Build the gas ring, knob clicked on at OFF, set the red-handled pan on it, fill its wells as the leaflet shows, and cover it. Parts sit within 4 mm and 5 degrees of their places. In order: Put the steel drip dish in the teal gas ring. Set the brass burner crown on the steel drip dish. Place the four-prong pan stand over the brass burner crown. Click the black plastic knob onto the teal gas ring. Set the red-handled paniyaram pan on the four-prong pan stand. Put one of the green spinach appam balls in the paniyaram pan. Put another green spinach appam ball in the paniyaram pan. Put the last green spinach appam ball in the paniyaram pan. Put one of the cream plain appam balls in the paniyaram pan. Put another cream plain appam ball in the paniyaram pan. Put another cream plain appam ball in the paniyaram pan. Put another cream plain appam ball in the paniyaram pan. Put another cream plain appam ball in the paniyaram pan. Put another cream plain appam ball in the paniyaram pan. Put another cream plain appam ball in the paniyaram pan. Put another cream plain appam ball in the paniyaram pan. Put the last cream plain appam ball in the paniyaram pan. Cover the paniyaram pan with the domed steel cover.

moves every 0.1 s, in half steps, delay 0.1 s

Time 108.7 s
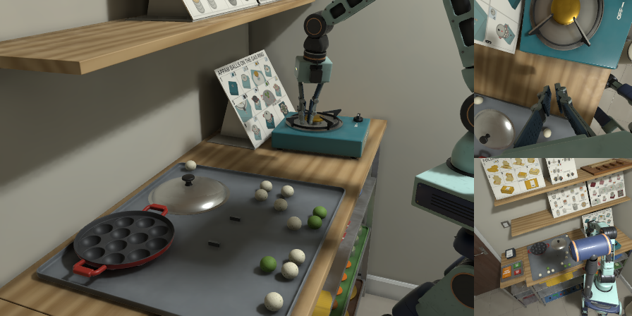C522 R544606584491599514599507516013e616495533

R415514428507470507500
R416516430507470507500
R417518427507468507500
R414520426505468508500
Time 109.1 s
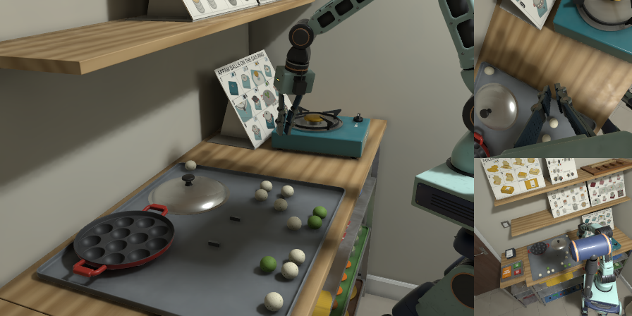C522 R525609567482597516592510539013e610497530

R418522429505470508500
R416520430506470510500
R415520428505470511500e461522498
R417520427504470510500e458524500
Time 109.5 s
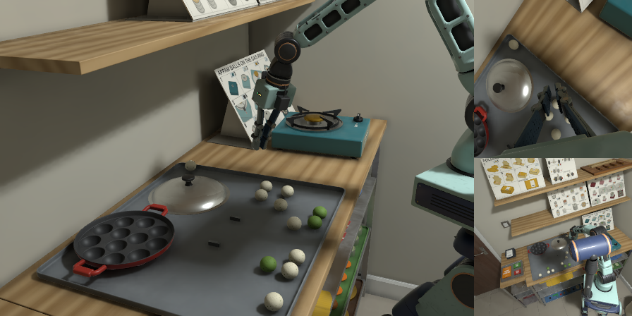C522 R507614551473595515580514559013e601501529

R417518427503472508500e455526495
R416516425504474510500e453528492
R415516423504474510500e451532490
R416514425503474508500e451536486
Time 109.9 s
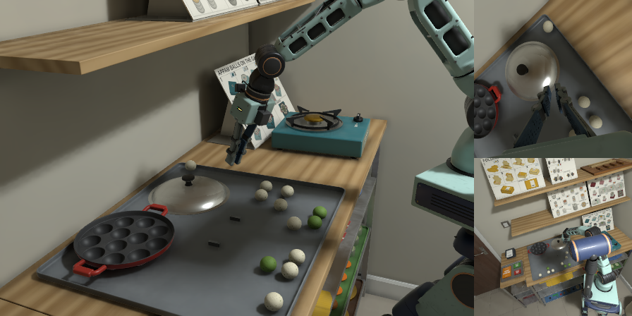C522 R489618535465593511565516574013e590508527

R416514425501476509500e451540486
R416512425501478509500
R417512427501478509500
R417512427501478509500
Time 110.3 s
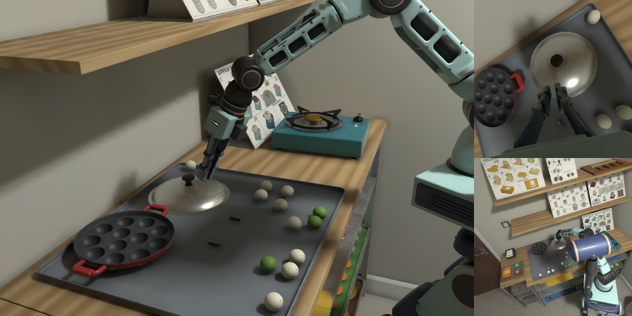C522 R471621518459591505551518584013e579518524

R420510427500480507500
R427508435501484506500
R441508447501490506500
R457508461500494504500
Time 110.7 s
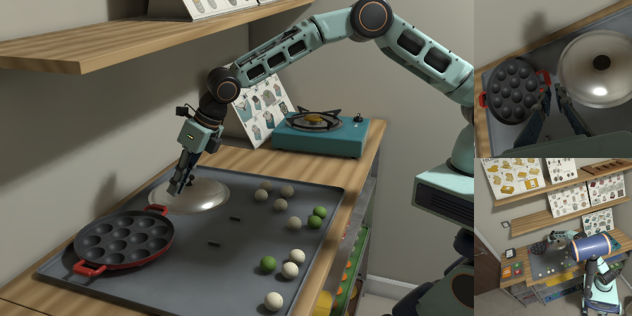C522 R456623503455589501540519590013e569529518

R470504474
R479502482
R487502487
R491500494
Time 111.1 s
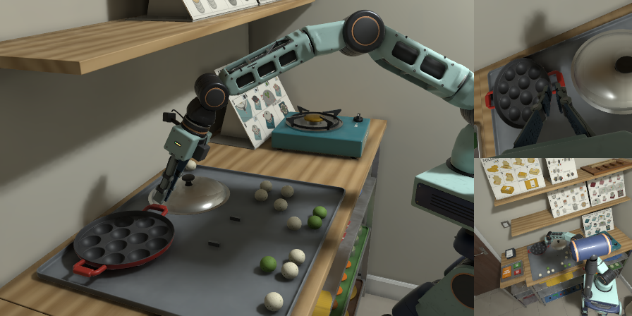C522 R451624499454589500539520590013e566535515

R492500495
R492502495
hold
hold
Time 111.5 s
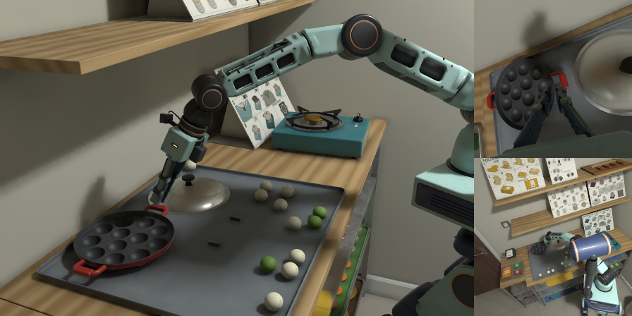C522 R449624498454589500539520590013e565536514

hold
hold
hold
R491516501
R484532501499500498500
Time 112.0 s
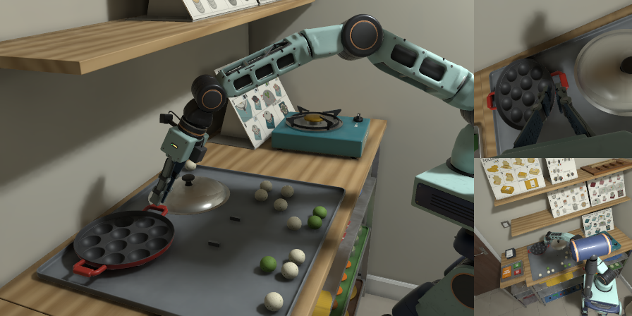C522 R449625498454589500539520590013e564537514

R484536501
R486528500
R490520499
R494514501
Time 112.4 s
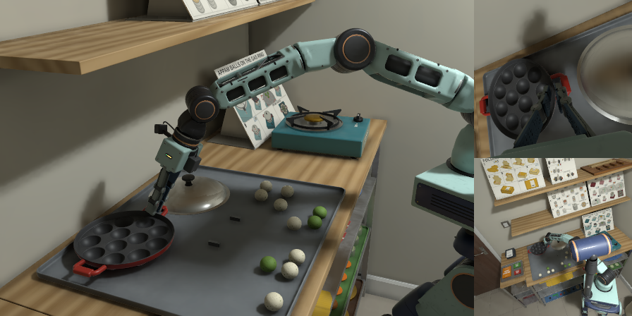C522 R446632498455589500539520590013e561544514

R495508503
R496506500
hold
R500504500
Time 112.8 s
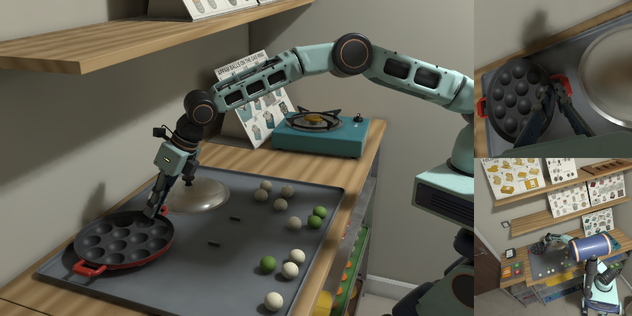C522 R445633498454589500539520590013e560546513

hold
hold
R499504503495500503487
R500504504492500505500
R502504503492500505500
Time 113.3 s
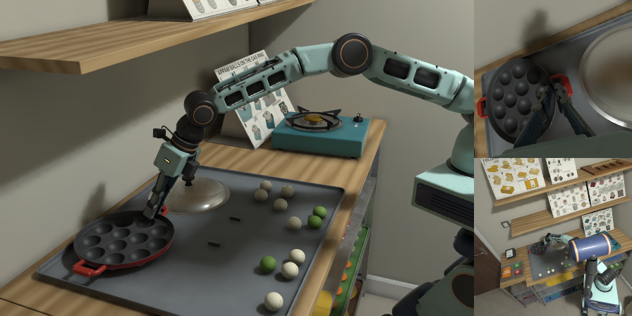C522 R445634498453588498539522590007e561545515

R503502501493500504500
hold
R500502500
hold
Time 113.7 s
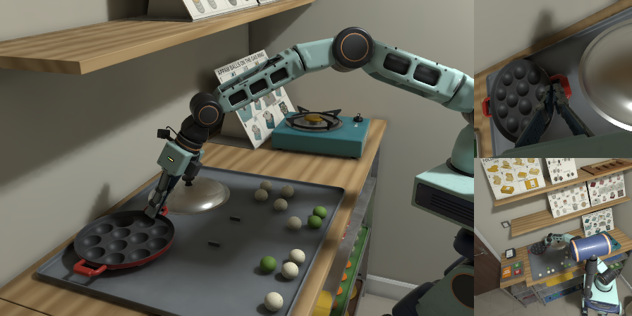C522 R445634499451587495538527588004e561543517

R500500500497498499500
R500490500492498503500
R501476502489500505500
R500460500489500505500
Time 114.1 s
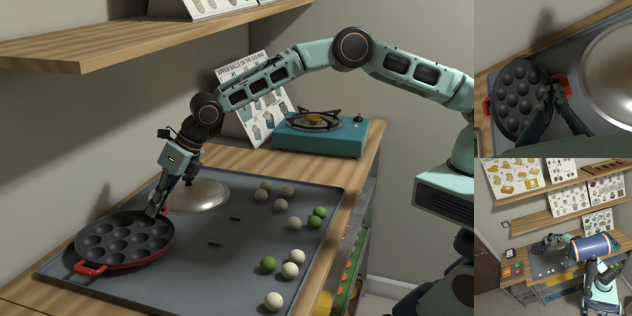C522 R445633499450587492537529588005e562542520

R500452500490500504500
R497458499493500504500
R498466501
hold
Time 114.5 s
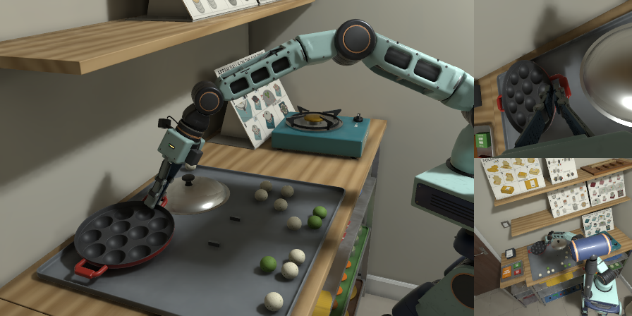C522 R445625499450586489537532587006e564539521

R500490500495500503500
R499496498493500504500
R501494497
R502492499493500504500
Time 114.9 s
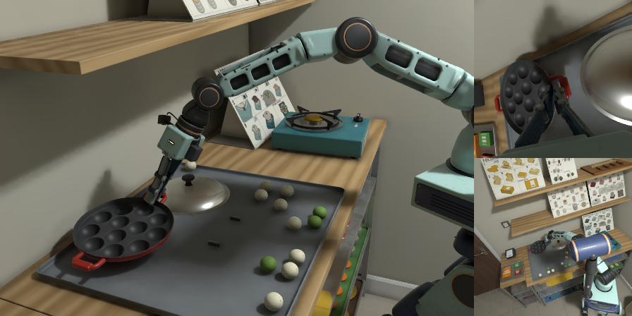C522 R445624499449585488537534587005e564538522

hold
R502494503
R518488522
R534480543
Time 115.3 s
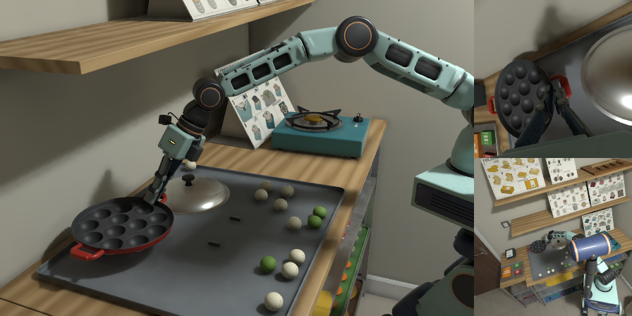C522 R446624500449585488537534587005e565536523

R553474566
R562470577e549446564
R569472584496500500500e556448564
R571472583e558454563
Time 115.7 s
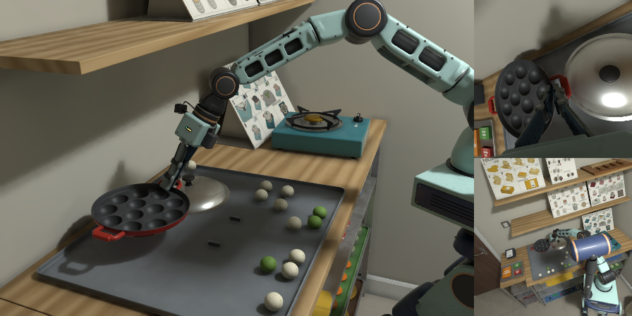C522 R457619514448585488536535587005e576525535

R570472586e560460562
R569472584e561466556
R569472584497500499500e563472555
R572472585e564476554
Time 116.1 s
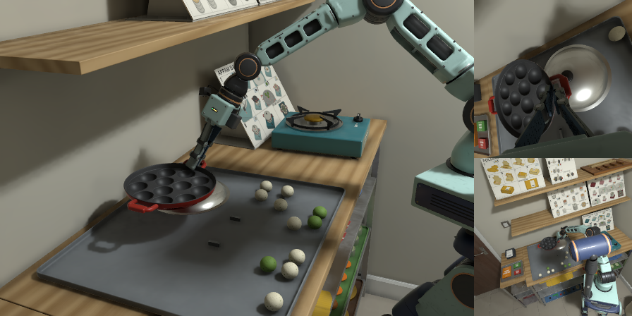C522 R472614533449585487536535587005e590517547

R569472584496500500500e565478552
R570474586e566482549
R569472584e565486544
R571472583e566490542
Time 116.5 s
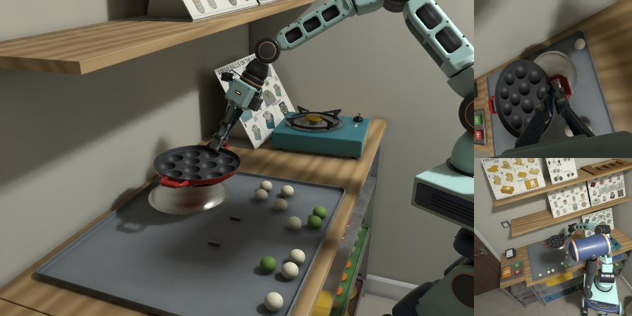C522 R486608552450585487535534587005e604512556

R569472584496500500500e565492540
R569474584e561496538
R568476587e562498535
R569476584e559502531
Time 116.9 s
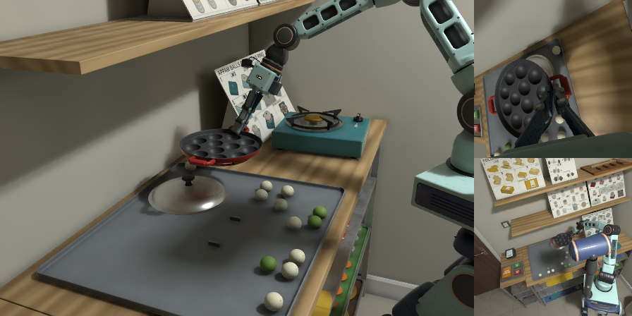C522 R501603571450586486535534587005e617510563

R572478585497500499500e558506530
R572480585e556508529
R570482586e553510528
R570484586e551512529
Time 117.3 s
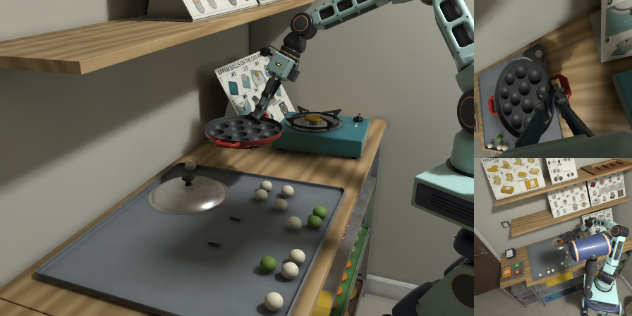C522 R516599590451586487535533588005e629511568

R569488584496500500500e546516528
R570490586e543520527
R571492583e543522527
R569494582e540524527
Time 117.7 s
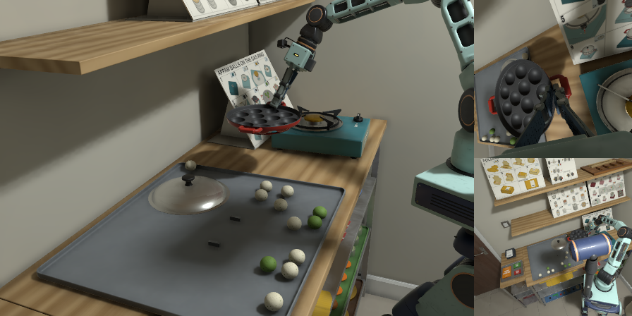C522 R531597609452587486535533588005e638514574

R572494585497500502500e536528527
R570498586e530532529
R570498586e528534530
R572498585e525536529
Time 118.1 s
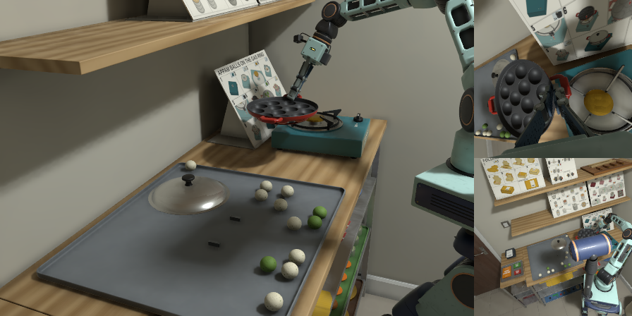C522 R546597628452587485534534588005e644520580

R571500583e521540530
R571502583e515544531
R567502578e507546531
R563502574497500502500e501552528
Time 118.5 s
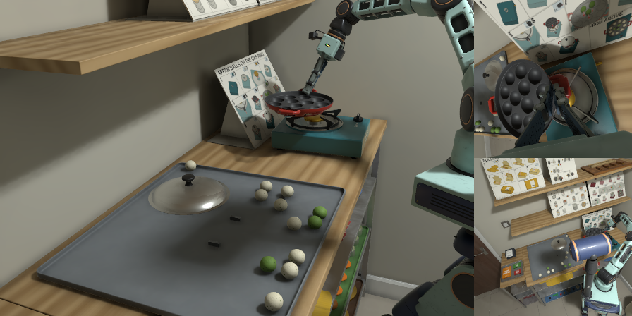C522 R561598646452587485534534588005e647529586

R549502559e496546524
R535502542e494536518
R523500526497502499500e496524509
R516498518e495520508
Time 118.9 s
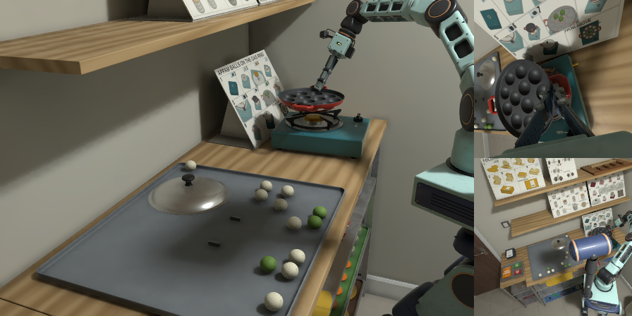C522 R571599658452587486534533588005e646537590

R510498513e496518505
R507498507e497518502
R505498504e497514502
R504496502e498512501
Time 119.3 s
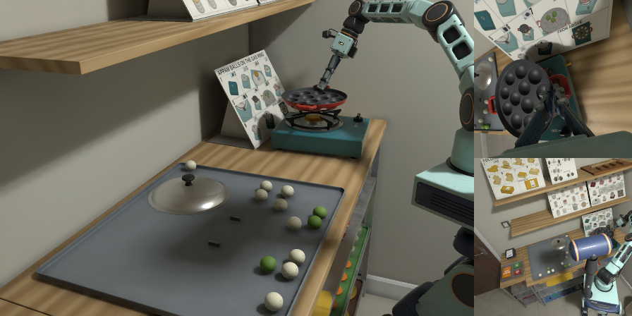C522 R574599661453587486535533588005e645539592

R503498501e498510501
Re501506502
hold
hold
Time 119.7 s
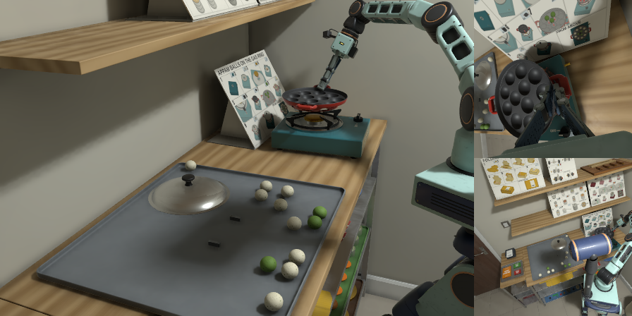C522 R574600662453587486535533588005e645539592

hold
hold
hold
R502494496
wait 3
R502510496
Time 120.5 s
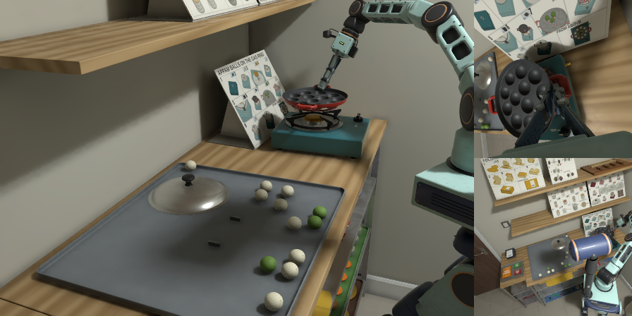C522 R574599662453587486535533588005e645539592

R502524496495498503500
R503528498
R502524496495500503500
R502518496
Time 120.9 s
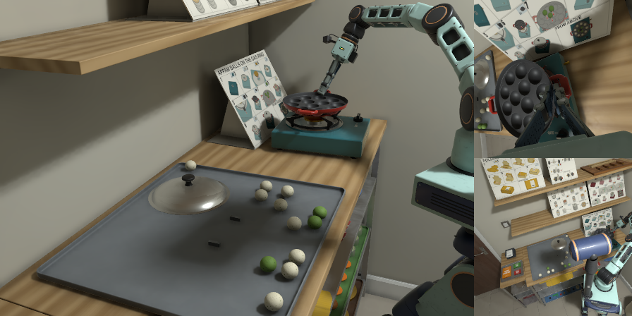C522 R574605661453587485534533588005e646540592

R502510496
R502506499
R502504499
hold
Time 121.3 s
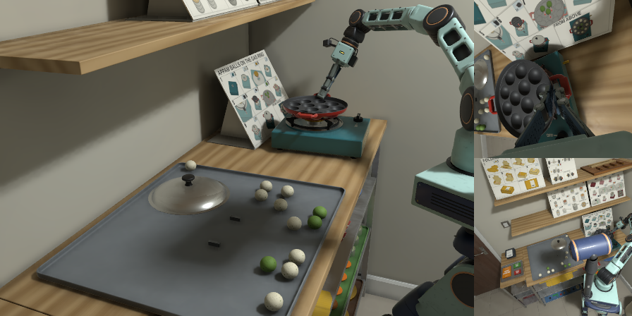C522 R574607661452587485534534588005e646541593

hold
hold
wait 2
R501500497504500500500
R500498496512500500500
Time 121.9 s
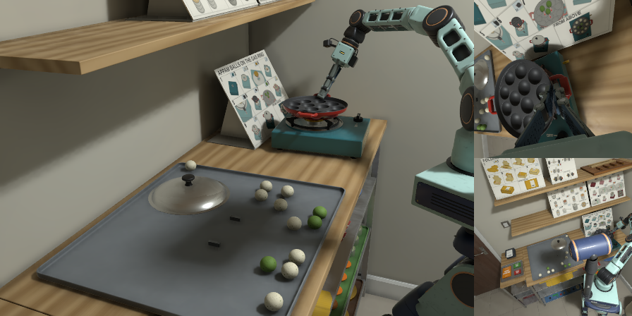C522 R574607661452587485534534588005e647540592

R501496494514502500500
R500502496518500498510
R500502496515500498507e521474480
R500502496511500498500
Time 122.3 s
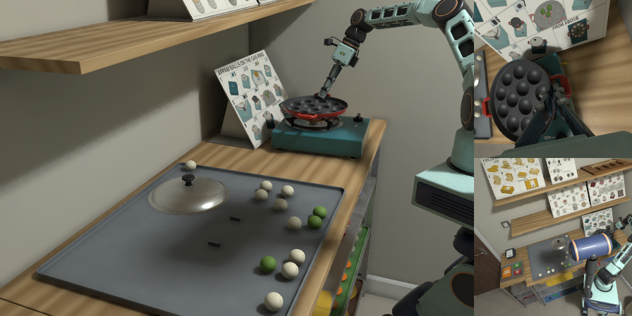C522 R574607660454589497535522591008e652532588

R500502500506500499500
hold
hold
hold
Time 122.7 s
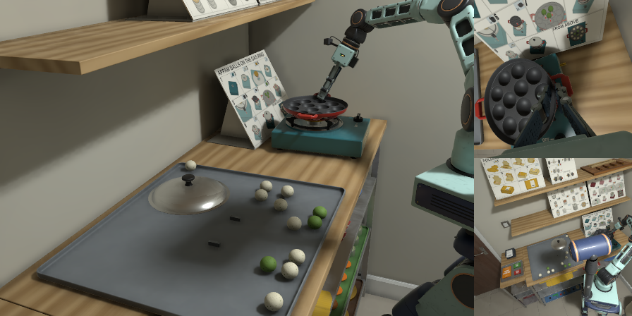C522 R574607660455589500536518592014e653531586

hold
R503500505497498502494
R503500508493498504494
R501500506495500503487
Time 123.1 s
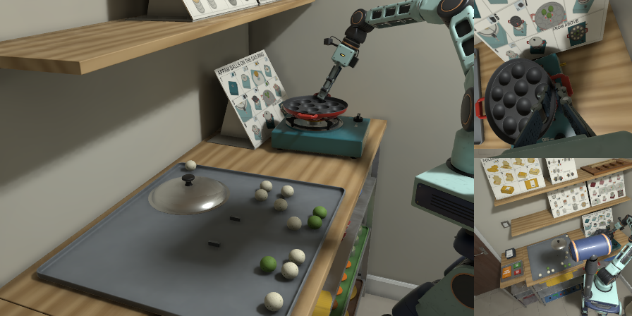C522 R574607660454589498535520592011e653533588

hold
hold
R500500500
R499500503
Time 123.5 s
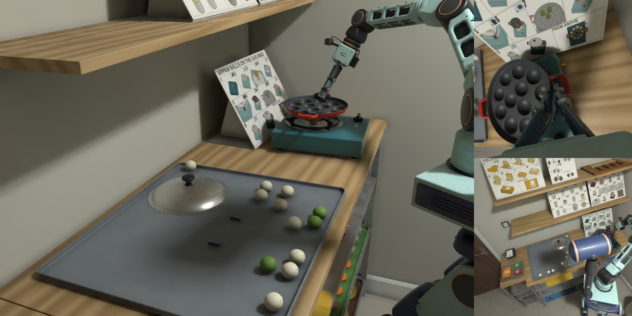C522 R574607661453588497535522591005e653533588

R499500506
hold
hold
hold
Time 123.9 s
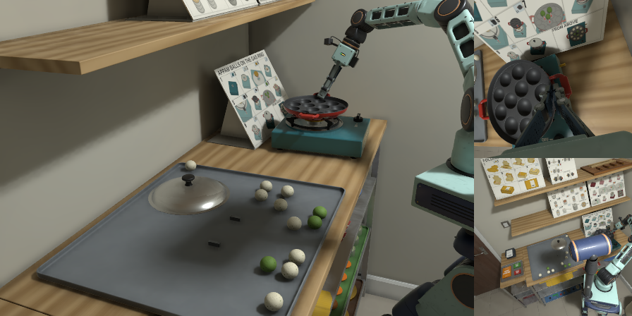C522 R574607661453588496535522591004e652534589

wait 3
R501500502500504500500
R499500503500506500500
R498500501500506500500
hold
hold
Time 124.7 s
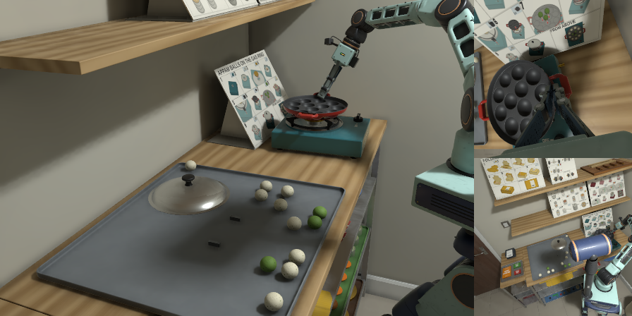C522 R574607662453588498538522590004e652533588

hold
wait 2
R498500497503500501510
R498500497506500499507
hold
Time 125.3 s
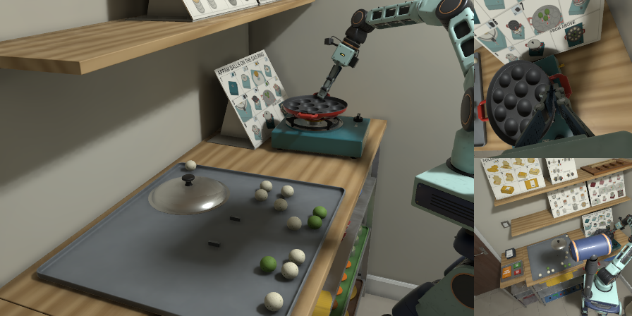C522 R574607661453588500537520591011e653532587

R500500500
hold
hold
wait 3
R502502503
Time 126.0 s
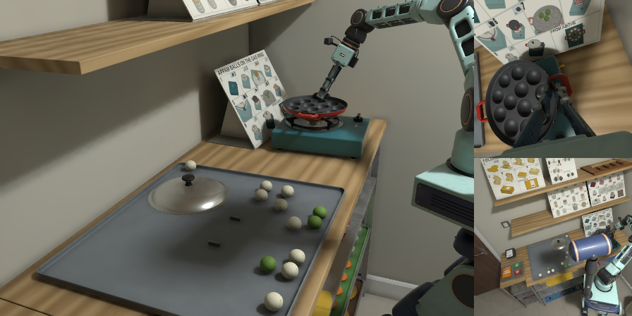C522 R574607661454589501538519591013e653531587

hold
hold
hold
R510484501
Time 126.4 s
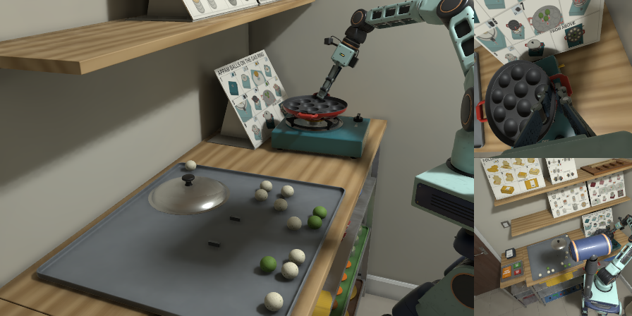C522 R574607661454589501538519591013e653532587

R519468500
R521458499
R514464492499500498529
R499476468499498498500
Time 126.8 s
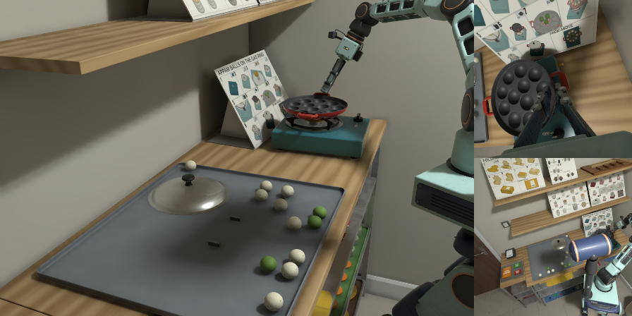C522 R578599661454589501538519591015e654528585

R485488438501496497500
R475492414500496496500
R468492400500494496500
R467494393500492496500e504446450
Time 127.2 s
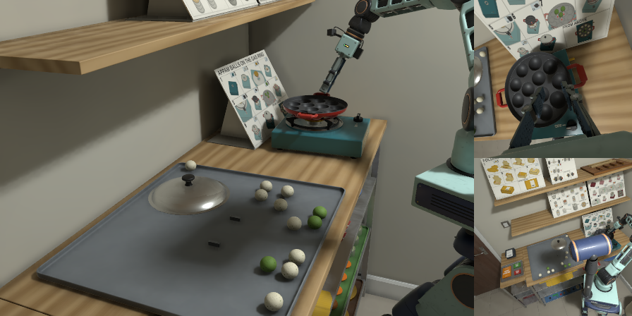C522 R573597644456590499535518592043e656517575

R467496391499492494500e500452451
R466498392499492494500
R465498395499492494500
R465496395499492494500
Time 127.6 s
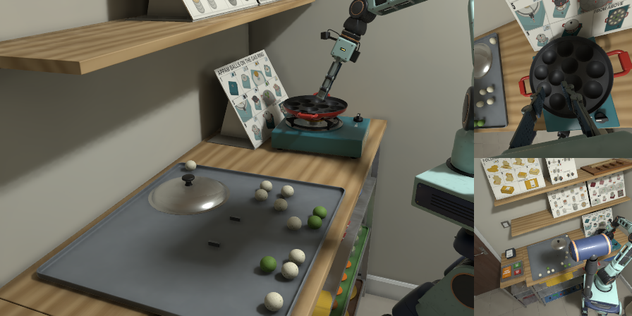C522 R566597620460592497531516594043e655506564

R467498393499492494500
R465500395499490494500
R465500395499490494500
R466500392500490493500
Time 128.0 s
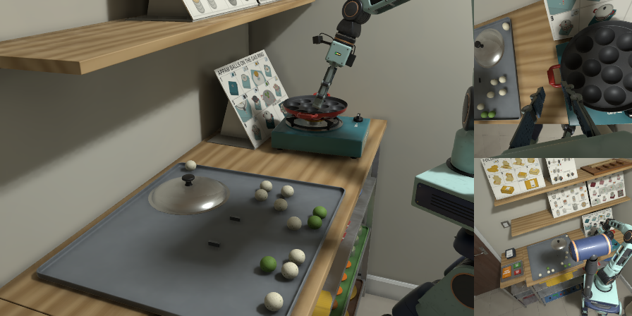C522 R559596597465593495526515596043e650498552

R467502393500490493500e476478458
R465504395500490493500
R465508395500488493500
R464508393500488493500
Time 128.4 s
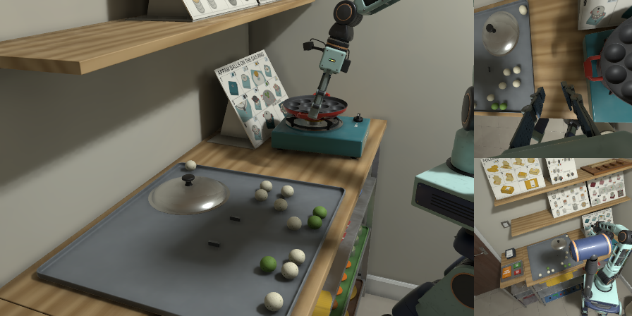C522 R551597573471595494519512597043e644494542

R465510395500488493500
R466514396502488492500
R465518395502488492500
R465520395502488492500
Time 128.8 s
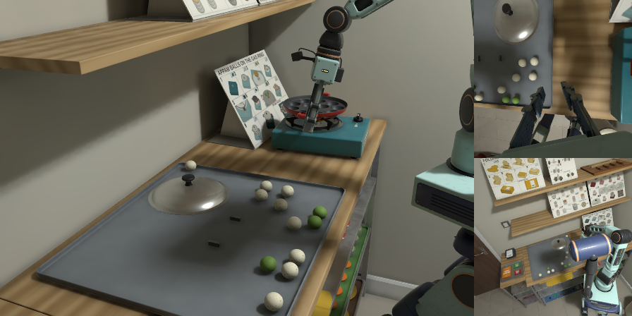C522 R544600550477597493511510599043e636492537

R466524399500488493500
R466526399500488493500
R467528401503490493500
R466530399503490493500
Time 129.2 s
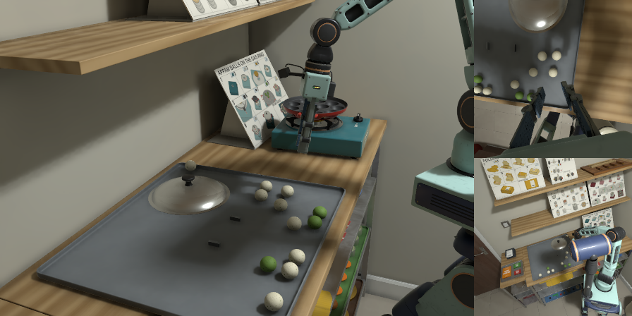C522 R537606528484598493503507600043e625494537

R465530397503488493500
R464528400503488493500
R465528397501490494500
R465528397501490494500
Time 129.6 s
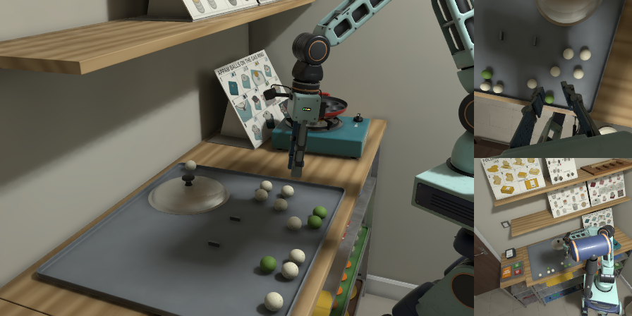C522 R530613505490599494495505600043e608499536

R463528396502490496500
R463526396502492496500e418540471
R465526397502492496500
R463526398502492496500
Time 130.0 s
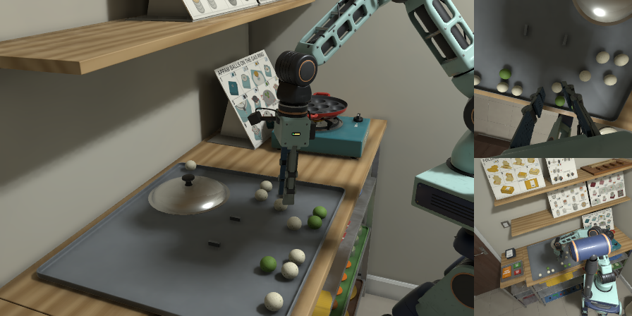C522 R522619482495600496489503599043e590508529

R463524398502492496500
R465524402502492496500
R466522408501492497500
R474518427502494499500
